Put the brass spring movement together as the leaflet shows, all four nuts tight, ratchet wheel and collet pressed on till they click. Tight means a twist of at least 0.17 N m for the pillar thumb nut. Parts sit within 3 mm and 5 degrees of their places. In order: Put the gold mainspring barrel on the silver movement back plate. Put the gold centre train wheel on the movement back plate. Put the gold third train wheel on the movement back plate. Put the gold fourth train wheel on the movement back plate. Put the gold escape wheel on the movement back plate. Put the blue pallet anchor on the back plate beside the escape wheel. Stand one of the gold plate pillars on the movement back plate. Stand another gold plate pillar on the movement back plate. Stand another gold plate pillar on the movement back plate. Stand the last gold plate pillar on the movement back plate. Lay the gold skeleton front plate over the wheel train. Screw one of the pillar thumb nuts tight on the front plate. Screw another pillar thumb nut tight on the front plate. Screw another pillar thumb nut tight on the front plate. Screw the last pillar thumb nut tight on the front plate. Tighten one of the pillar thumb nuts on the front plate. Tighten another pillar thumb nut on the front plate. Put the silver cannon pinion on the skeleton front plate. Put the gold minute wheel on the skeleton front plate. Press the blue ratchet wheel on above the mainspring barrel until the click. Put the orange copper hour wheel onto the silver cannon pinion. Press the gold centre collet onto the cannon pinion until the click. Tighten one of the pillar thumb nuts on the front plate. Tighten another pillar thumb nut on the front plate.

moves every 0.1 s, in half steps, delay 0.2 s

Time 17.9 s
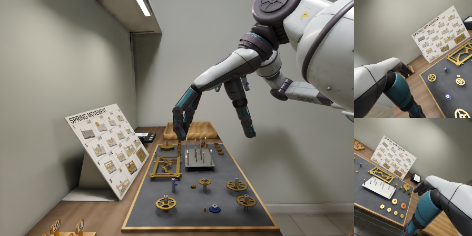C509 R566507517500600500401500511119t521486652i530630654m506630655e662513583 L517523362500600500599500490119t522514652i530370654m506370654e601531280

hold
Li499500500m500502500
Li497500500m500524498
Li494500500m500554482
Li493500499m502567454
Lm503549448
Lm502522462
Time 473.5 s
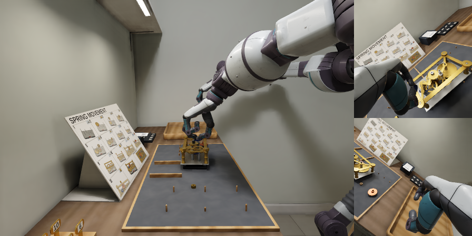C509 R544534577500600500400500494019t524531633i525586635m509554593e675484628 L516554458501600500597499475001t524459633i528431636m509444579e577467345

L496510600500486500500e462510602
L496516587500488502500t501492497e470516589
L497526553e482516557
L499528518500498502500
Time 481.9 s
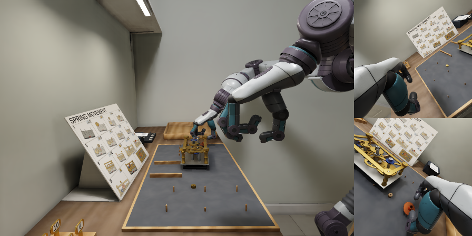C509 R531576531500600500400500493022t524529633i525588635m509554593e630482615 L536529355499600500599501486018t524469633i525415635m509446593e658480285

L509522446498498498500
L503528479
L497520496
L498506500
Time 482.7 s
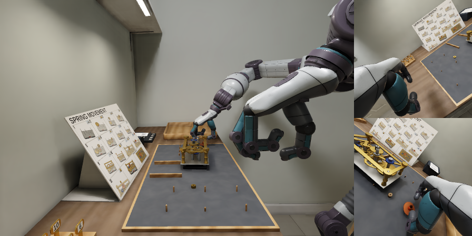C509 R531576531500600500400500493022t524529633i525588635m509554593e630482615 L538534342500600500599500488018t524469633i525415635m509446593e665484284

R498516500
R500518502i500495500
R500518500i501495500
R500514500t500501500i501495500
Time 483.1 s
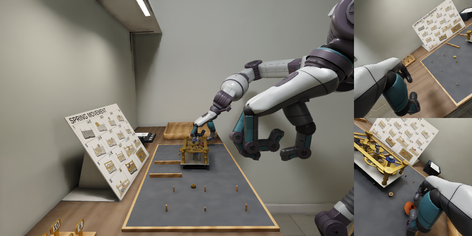C509 R531579531500600500400500493015t524533633i526583635m509554593e629483615 L538534342500600500599500488018t524469633i525415635m509446593e665484284

R500510500t500502500i501495500
R500506500t500503500i500495500
Rt500504500i500495500
Ri500495500
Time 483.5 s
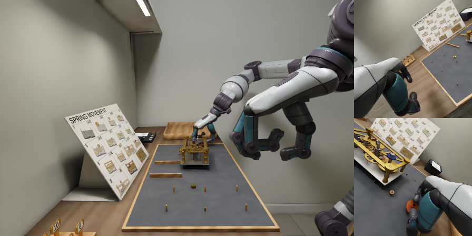C509 R531581531500600500400500493010t524535633i527577635m509554593e628484615 L538534342500600500599500488018t524469633i525415635m509446593e665484284

Rt500503500i501495500
Rt500503500i501495500
Rt500504500i501495500
Rt500501499i500499499
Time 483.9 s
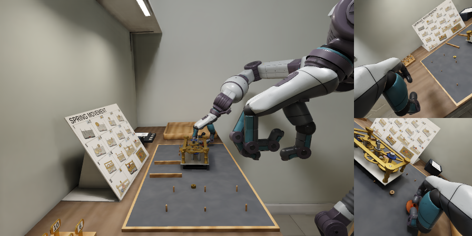C509 R531581531500600500400500493003t524539633i527571635m509554593e628484615 L538534342500600500599500488018t524469633i525415635m509446593e665484284

Rt500504498i500497497m500500497
R500502502t501507497i501494496m500499496
Rt501507497i501493496
R500498500t501508497i501492497m500500496
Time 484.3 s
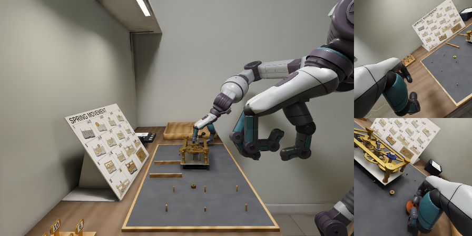C509 R531582531500600500400500493001t524540633i527570635m509554590e628484615 L538534342500600500599500488018t524469633i525415635m509446593e665484284

R500488500m500500496
R500474500t500505499i501494498m500500496
R500454500m500500496e506476501
R500434498m500500496
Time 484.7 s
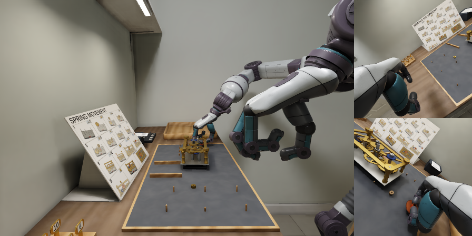C509 R531579531500600500400500494000t524541632i527569635m509553586e629483615 L538534342500600500599500488018t524469633i525415635m509446593e665484284

R499412494i501494497m500500496
R499404490500502498500m500501497
R492404473500512498500t501506498m500501498e484460488 Le500502500
R487418451502522498500t501507497i501493496m500502498e456458474
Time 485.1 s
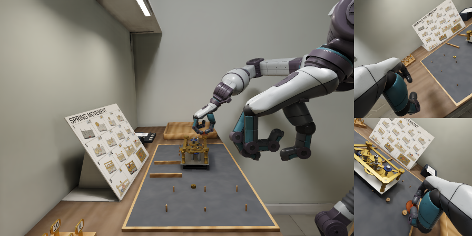C509 R531562530500600500400500494000t524541633i527569636m509554581e632477616 L538534342500600500599500488018t524469633i525415635m509446593e665484284

R482446432502530500500t501508497i501492496e425464452
R479474420502536500500e409468440
R478492418502538500500i502491496
R480500418502536500500
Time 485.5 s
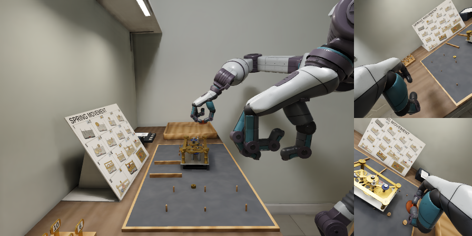C509 R528550520500600500401500511001t524541633i527569635m509556579e624471611 L538534342500600500599500488018t524469633i525415635m509446593e665484284

R480496418500536500500
R482500418502538500500
R480500418502538500500e412486403
R480504418502536500500
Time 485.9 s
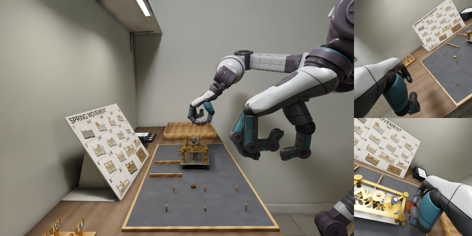C509 R524549500500600500409500542001t524541633i528569636m509556579e599467590 L538534343500600499599500488018t524469633i525415635m509446593e665485284

R481508422502534500500
R485520433502530500500
R490526459500518502500
R496528484
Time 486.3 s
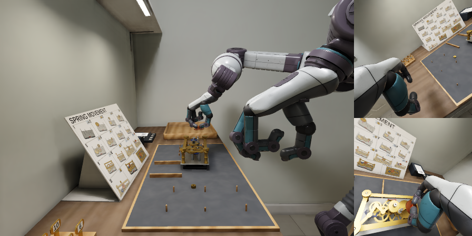C509 R520551484501600500423500564001t524541633i528569636m509556579e583467570 L538534342500600500599500488018t524469633i525415635m509446593e665484284

R500518500500500500500
hold
hold
hold
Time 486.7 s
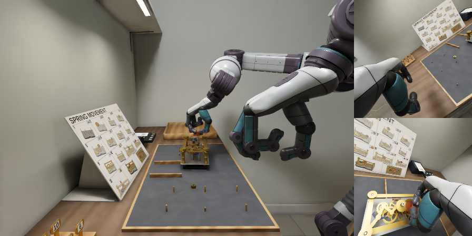C509 R519555482500600500424500566001t524541633i528569636m509556579e581469568 L538534343500600500599500488018t524469633i525415635m509446593e665484284

hold
hold
hold
Rt502508497i501491495
hold
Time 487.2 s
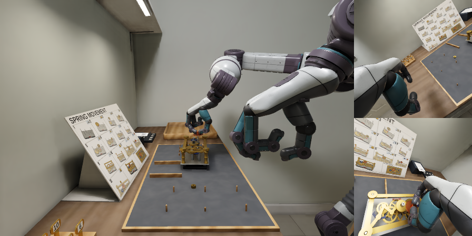C509 R519555482500600500424500565001t524541633i528569636m509556579e581469568 L538534342500600500599500488018t524469633i525415635m509446593e665484284

hold
hold
R500502502506500503500
R500504502513500506500
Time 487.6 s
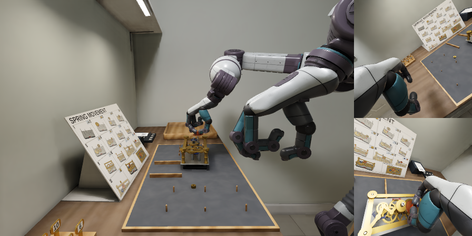C509 R519555482500600500424500565001t525541633i527569636m509556579e581469568 L538534342500600500599500488018t524469633i525415635m509446593e665484284

R500504500513500506500
R500504498511500507500
R502506500511500509500
R502510500512500510500
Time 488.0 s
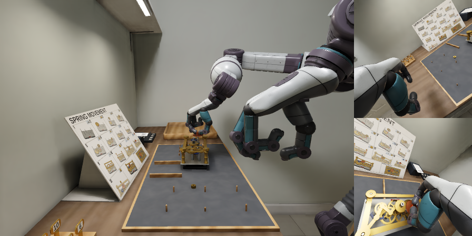C509 R519556483496600508425492565001t525541633i527569636m509556579e579469564 L538534342500600500599500488018t524469633i525415635m509446593e665484284

R504510497510500511500
R505512495507500509500
R504510497505500505500
R500508498
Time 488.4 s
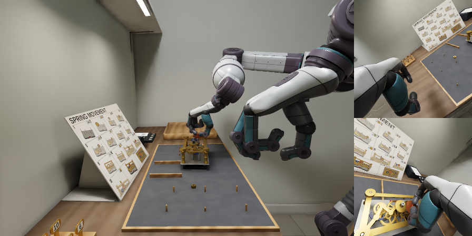C509 R519558483489598515426482564001t525541633i527569636m509556579e577469560 L538534342500600500599500488018t524469633i525415635m509446593e665484284

R498506500
hold
R498502502500500498500
R497504505497500496500
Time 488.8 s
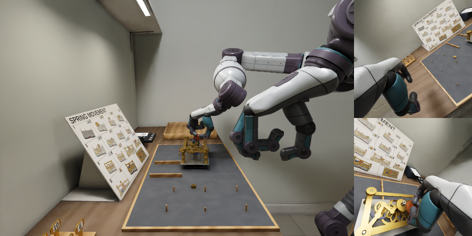C509 R519559482487598516426480564001t525541633i527569636m509556579e576470559 L538534342500600500599500488018t524469633i525415635m509446593e665484284

R496504503493500493500
R498504502491500491500
R498502502493500491500
R500502502493500493500
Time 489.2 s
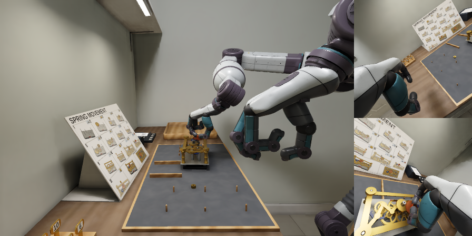C509 R519560483491599513425485564001t525541633i527569636m509556579e577470561 L538534342500600500599500488018t524469633i525415635m509446593e665484284

R500502500
Re500496498
hold
hold
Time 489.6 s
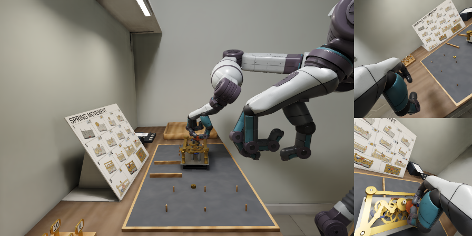C509 R519560483495599509425490565001t525541633i527569636m509556579e578470563 L538534342500600500599500488018t524469633i525415635m509446593e665485284

hold
hold
hold
hold
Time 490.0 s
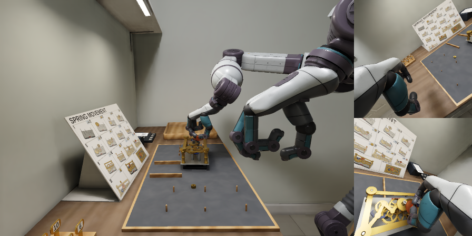C509 R519560483495599509425490565001t525541633i527569636m509556579e578470563 L538534342500600500599500488018t524469633i525415635m509446593e665485284

R500508500
R500514500
R500516500
R500512500
R500508500
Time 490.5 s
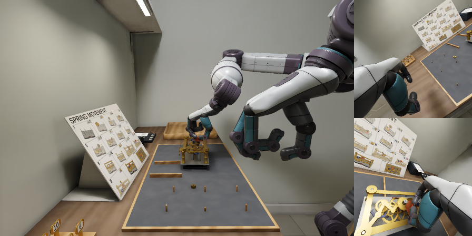C509 R519562483495599509425490565001t525541633i527569636m509556579e578471562 L538534342500600500599500488018t524469633i525415635m509446593e665485284

hold
hold
hold
hold
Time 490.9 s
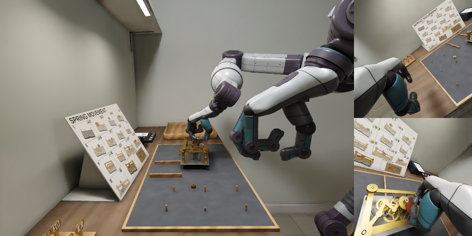C509 R519563483495599509425490565001t525541633i527569636m509556579e578472562 L538534342500600500599500488018t524469633i525415635m509446593e665485284

R502502500500498498500t500504499i501495498 L500488500t500499500i500501500
Rt500500501i500499500 L497476506500502500500t500497499i500503499m500500499
R500502500500498500500t500499500i500501500 L488480530500512500500t500499500i500501500m500500501
L477496554500522500500t500497499i500503499m500500499e459474508
Rt500499499i500501499 L470520571500530500500t500500501i500499500m500500501e443470512
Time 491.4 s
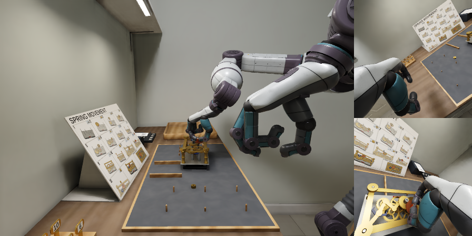C509 R519563483496599509424491564002t525540633i527570636m509556579e578472563 L537531344500600500599500487016t524468633i526417635m509446592e663484284

R498498500t500499500 L467540579500536500500e433474515
R500488500t500495500i499505499m500500501 L467552581502536498500e428480518
R500470500t500491500i498512499m500499506 L465552582502536500500e424482523
R503446506500498500500t500489500i498514500m500498509 L467550581502536502500e425486525
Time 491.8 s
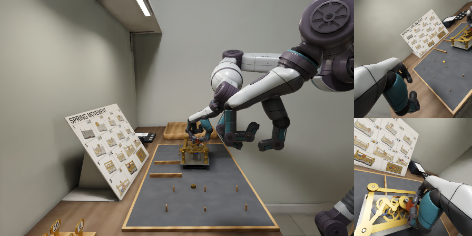C509 R519563483496599509424491564005t525539633i527571636m509556579e578471563 L531536359500600499593499464015t524467634i526416635m509446593e649478287

R505432520500496498500t500493500i499510500m500498509 L467552581502536502500t500500499e420488532
R511436549500490498500t500498500i500504500m500500507 L467550583502536502500
R521456578497482496500t500502500m500501505 L467550583500536500500
R524468596497478496500t500503500 L465550584500536500500
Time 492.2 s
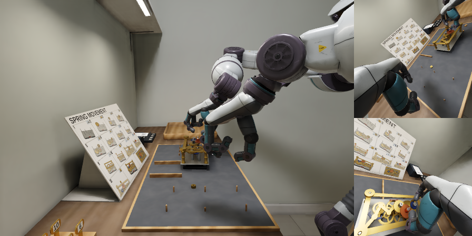C509 R520551485496600509422491562021t525528633i525585635m509553588e583464569 L524547377500600500580500440016t524467633i526416635m509446593e631475294

R526474601497478496500m500500502 L466550586502534502500e418508546
R528478599497478496500 L467552581502534502500e416514552
R526474597498478498500 L467550579500536500500e417522556
R526476595498478498500 L467552579500536500500e420530560
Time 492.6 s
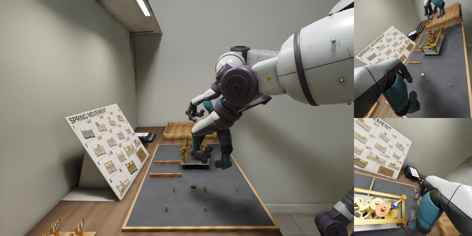C509 R524545503497600508414493551019t524531633i526585635m509554592e596462587 L517557393500600500564499423016t524467633i526416635m509446593e617476301

R526476597495478497500 L469552579500534502500
R526476597495478497500 L473558566502528502500
R528480599497478496500 L482568545500520500500
R526476597498478498500e618526560 L491556521500510500500e475530526
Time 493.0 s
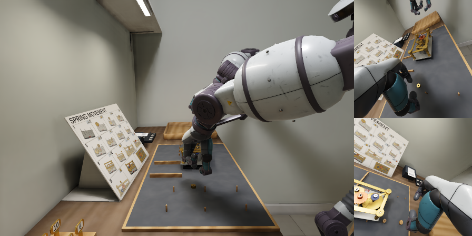C509 R531539526498600505406496533018t524531633i526585635m509554593e626465611 L509569412500600500538500408016t524467633i526416635m509446593e596485317

R526474595498478498500e616526552 L497536506e491514509
R528474597496480499500e611534543 L500518498e500506500
R526474597496480499500
R526476597498478498500
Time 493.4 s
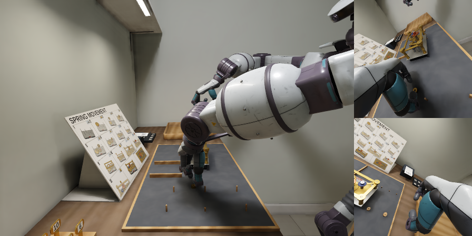C509 R536534547499600504401498517018t524531633i526585635m509554593e651472623 L507580417501600500532500405016t524467633i526416635m509446593e593489321

R524482598498478498500
R523492590498480498500
R521504578498482498500
R513520549498488498500
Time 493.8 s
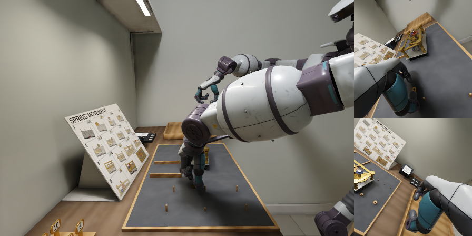C509 R541530566499600502400499503018t524531633i526585635m509554593e666479627 L507580417500600500532500405016t524467633i526416635m509446593e593489321

R505526520 L500500500
R499518504
hold
hold
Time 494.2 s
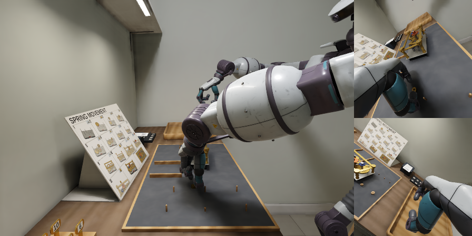C509 R545534577500600500400500494018t524531633i526585635m509554593e675484628 L508580417500600500532500405016t524467633i526416635m509446593e593489321

hold
L500506500
L498514498
L498516498
